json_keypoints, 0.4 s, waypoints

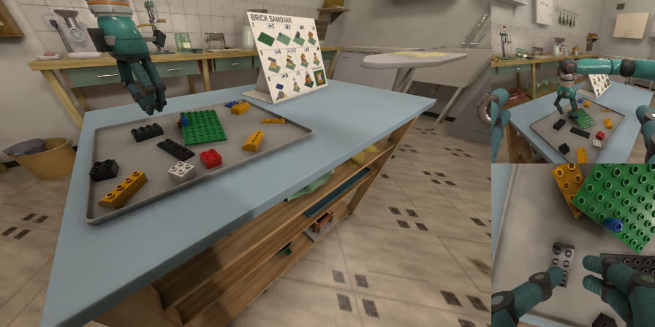R 575 -176 860, -1 -2 -100, -98 -21 1, 19, tips 0 -18 145, 12 18 146, -12 17 146. L 377 175 1136, 46 -89 -7, -89 -46 4, 126, tips 0 75 145, 12 -74 147, -12 -74 147. Base. Head -46 38. Camera 163 -62 982, 55 -57 -61, -72 -70 0
{"right": {"points": [576.1, -173.2, 980.3, 594.2, -171.7, 860.1, 556.3, -179.7, 860.6], "thumb": [0.0, -18.4, 144.9], "index": [11.5, 17.8, 146.2], "middle": [-11.5, 17.2, 146.2]}, "left": {"points": [322.8, 281.3, 1143.7, 312.7, 141.3, 1138.9, 442.3, 208.3, 1132.3], "thumb": [0.0, 75.2, 145.4], "index": [11.5, -74.1, 146.5], "middle": [-11.5, -74.1, 146.5]}, "base": [0.0, 0.0, 0.000], "head": [-0.801, 0.662]}

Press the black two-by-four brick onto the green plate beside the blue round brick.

{"right": {"points": [590.0, -152.8, 973.9, 609.9, -155.5, 854.0, 570.7, -153.4, 853.9], "thumb": [0.0, -18.5, 144.9], "index": [11.5, 18.3, 146.1], "middle": [-11.5, 16.7, 146.5]}, "left": {"points": [322.9, 281.5, 1143.5, 312.7, 141.4, 1138.7, 442.3, 208.4, 1132.2]}}
